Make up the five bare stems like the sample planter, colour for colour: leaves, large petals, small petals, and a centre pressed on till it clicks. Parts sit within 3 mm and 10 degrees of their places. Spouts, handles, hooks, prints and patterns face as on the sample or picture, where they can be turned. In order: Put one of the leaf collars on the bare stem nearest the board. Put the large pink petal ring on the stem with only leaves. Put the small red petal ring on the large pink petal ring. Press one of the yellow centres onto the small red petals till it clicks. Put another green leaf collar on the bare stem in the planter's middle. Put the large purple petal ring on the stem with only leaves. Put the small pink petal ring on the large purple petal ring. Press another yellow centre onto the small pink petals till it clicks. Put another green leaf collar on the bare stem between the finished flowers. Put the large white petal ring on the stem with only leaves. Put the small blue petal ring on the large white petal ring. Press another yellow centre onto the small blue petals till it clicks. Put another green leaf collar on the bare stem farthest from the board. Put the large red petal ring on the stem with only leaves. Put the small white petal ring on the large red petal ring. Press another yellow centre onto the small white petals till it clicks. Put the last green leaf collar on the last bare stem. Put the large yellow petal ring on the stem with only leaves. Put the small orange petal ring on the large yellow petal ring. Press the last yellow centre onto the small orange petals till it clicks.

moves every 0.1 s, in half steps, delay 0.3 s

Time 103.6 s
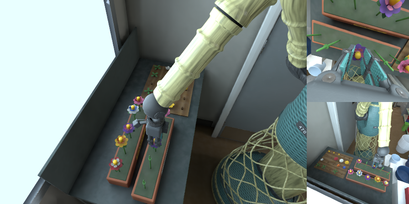C551 R499679343500600500527500596027e571527365

R497444537500504500527
R495450563500506500500
R492460586500508500500
R489474597500508500500
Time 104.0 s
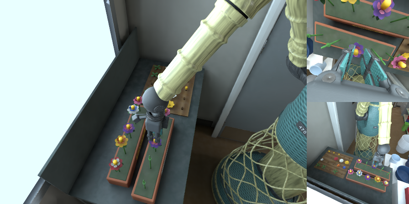C551 R499670347500600500529500596028e576521369

R489488603501510498500
R488500605501512498500
R488508607502512501500
R490516608502512501500
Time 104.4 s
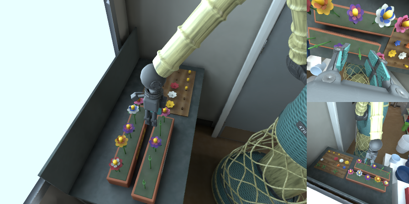C551 R497664365500600500534500594054e578518379

R489522603500514500500
R487528601500514500500
R489532601502514501500e476520557
R490538600502514501500e474524557
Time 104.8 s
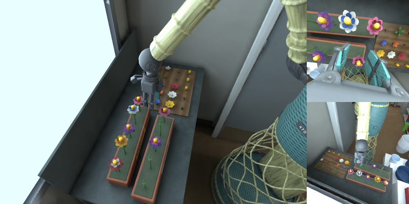C551 R495666388500600500543500591054e576518392

R491542598502514501500
R489548595502514501500
R489552591500512500500
R491556589500512500500
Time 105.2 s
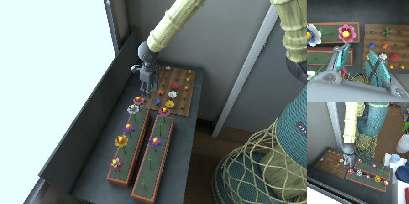C551 R492675413500600500553500585054e569524408

R492560587502512501500
R492562581502512501500
R492564573501510503500
R494566561499508502500
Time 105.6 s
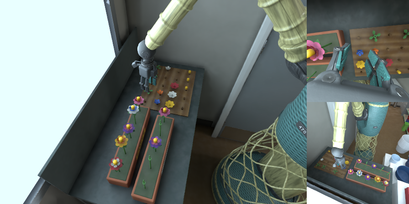C551 R490686431501600500560500580054e563531417

R495564551500508500500
R495560536502506501500
R497554524502504501500
R501538511
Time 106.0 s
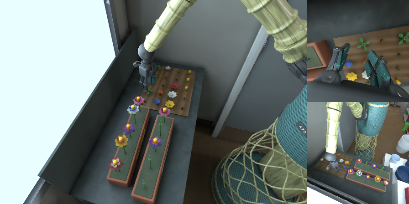C551 R489703448501600499567500575054e554545430

R501524504499502502500
R500512500
hold
hold
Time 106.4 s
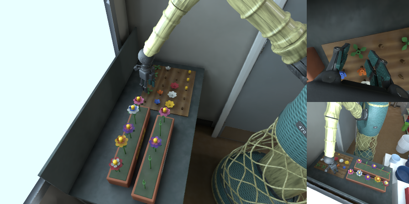C551 R488711451501600500568500573054e550551432

hold
hold
hold
R502512501
R503528499502500501500
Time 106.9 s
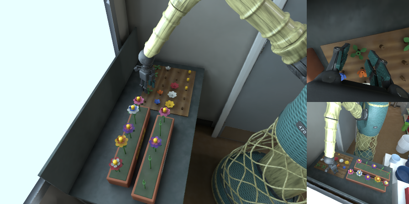C551 R488713452500600500568500573054e550552433

R503534499
R502530501
R502516501
hold
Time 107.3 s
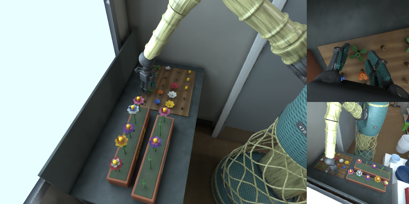C551 R488717451500600500568500573054e548554433

hold
R501498498500500500475
hold
hold
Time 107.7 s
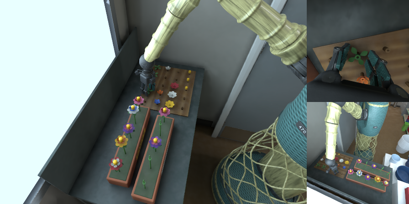C551 R489720452500600500568500573054e547557433

hold
hold
hold
hold
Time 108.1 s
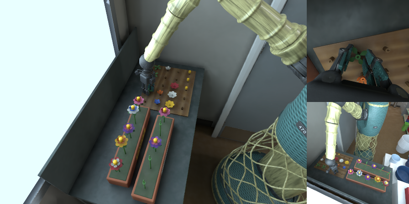C551 R489720452500600500568500573035e547557433

hold
R500490500
R501476498
R502448492
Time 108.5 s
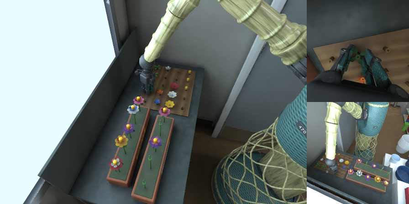C551 R489720452500600500568500573032e547557433

R505422483500502500500
R507410463500506500500
R512412441501508498500
R516422423501510498500
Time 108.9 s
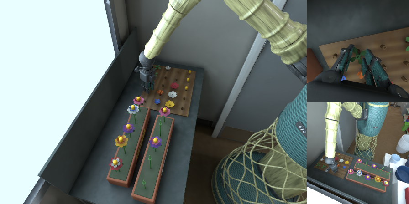C551 R489709450500600500569500573032e551549431

R517434411500510500500e533442433
R520444403500510500500e532450430
R521450400498510499500
R519456397499512497500
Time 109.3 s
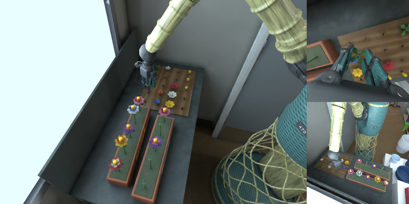C551 R491694437500600501573500568032e557538420

R519456397501512498500
R520458395500512500500
R519458397498510499500
R521460398498510499500
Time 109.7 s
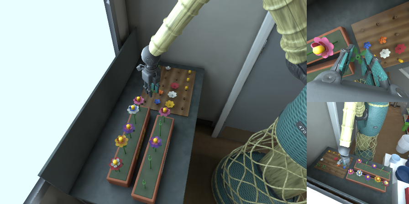C551 R495683415500600501579499562032e564528404

R519458399498510499500
R518460403498510499500
R517462411500508500500
R514468421500506500500
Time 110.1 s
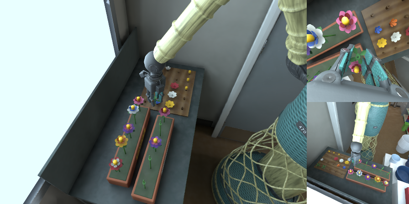C551 R500674392500600501584500555032e572521385

R513476433498504499500
R510486449498504499500
R507494463
R503502476
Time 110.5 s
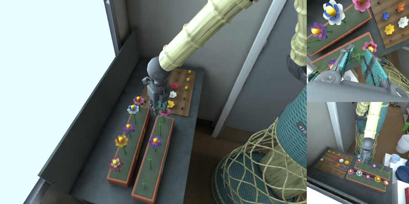C551 R503666373500600501587499550032e582517369

R502508488
R501508496
hold
hold
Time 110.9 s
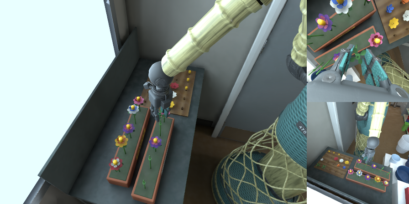C551 R504666366500600501587500549032e584517364

R501500498
hold
hold
R501502496
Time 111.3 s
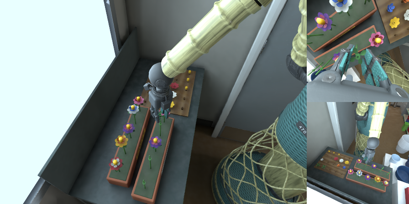C551 R505666366500600500587500549032e584517364

R502504492
R503508490
R503510490500502500500
R502514494
R501516496
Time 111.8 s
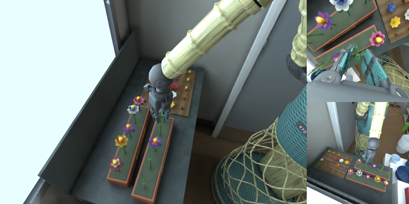C551 R505667365500600500587500549032e584518363

R501518498
R501518498
R500512500
R500504500
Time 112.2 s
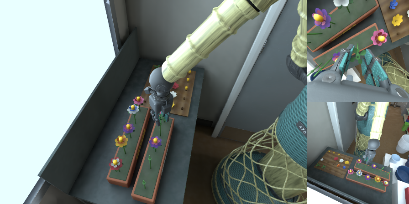C551 R505671364500600501588500548032e582520362

hold
hold
R500508500
R500516500
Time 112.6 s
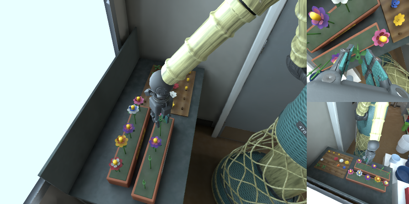C551 R505673364500600500588500548034e581520362

R500524500
R500526500
R500522500
R500516500500500500509
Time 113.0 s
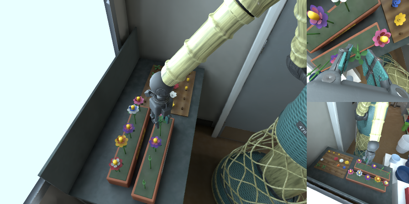C551 R505675364500600500588500548039e578522362

hold
R501502498500500500514
hold
hold
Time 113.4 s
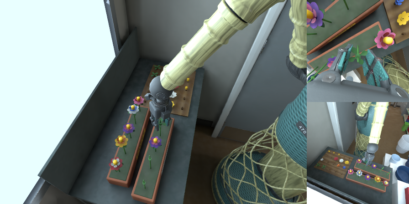C551 R505680364500600500588499548040e576524362

hold
R502498501
hold
hold
R500500500
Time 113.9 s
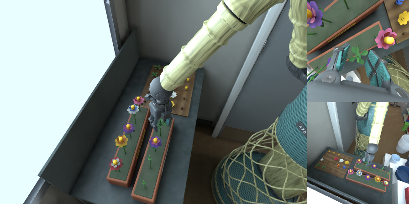C551 R505680364500600500588499548054e576524361

hold
R500496500
R500484500
R501468504
R507452519500496500500
R513446540500492500511
